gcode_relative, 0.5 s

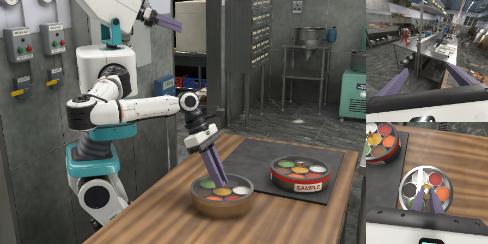R 293 -612 76, 30 -30 -91, -71 -70 0, 19. L 415 231 454, 87 -34 -35, -26 -93 27, 128. Base. Camera -122 -1672 637, 26 91 -31, 96 -28 -3

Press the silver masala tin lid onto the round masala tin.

T1 G91 G1 X-1.0 Y-0.1 Z-9.8 A0.4 B0.5 C0.0 S8.8
